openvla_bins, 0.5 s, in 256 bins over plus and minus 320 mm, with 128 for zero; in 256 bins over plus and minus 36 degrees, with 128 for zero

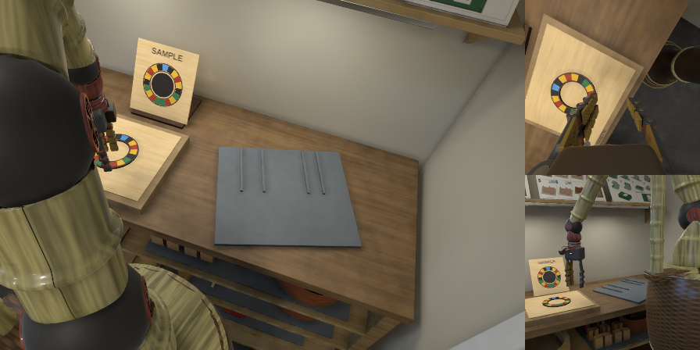R -410 -52 943, -12 63 77, 20 77 -60, 60. Base. Camera 1768, 11 -63 -76

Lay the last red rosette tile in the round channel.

135 133 108 128 128 128 116 128 128 128
